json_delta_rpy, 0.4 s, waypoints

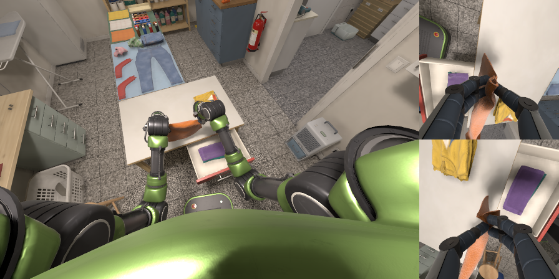R 568 -27 1078, 23 7 -97, -79 -57 -23, 0, tips 0 -9 144, 12 4 146, -12 4 145. L 536 168 1077, 25 1 -97, 92 32 24, 0, tips 0 10 145, 12 -7 147, -12 -6 147. Base. Head -9 63. Camera 96 -9 1743, 45 -7 -89, -15 -99 0

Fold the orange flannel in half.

{"right": {"position": {"x": 8.9, "y": 2.3, "z": -12.3}, "thumb": {"thumb_x": 0.0, "thumb_y": 24.2, "thumb_z": -14.8}, "index": {"index_x": 0.0, "index_y": -20.5, "index_z": -11.5}, "middle": {"middle_x": 0.0, "middle_y": -16.4, "middle_z": -8.6}}, "left": {"position": {"x": 9.7, "y": 1.8, "z": -11.6}, "rotation": {"roll": -0.4, "pitch": 0.8, "yaw": 0.0}, "thumb": {"thumb_x": 0.0, "thumb_y": -29.2, "thumb_z": -17.2}, "index": {"index_x": 0.0, "index_y": 23.0, "index_z": -12.5}, "middle": {"middle_x": 0.0, "middle_y": 22.9, "middle_z": -12.7}}, "base": {"forward": 0.0, "left": -0.1, "turn_left": 0.0}}
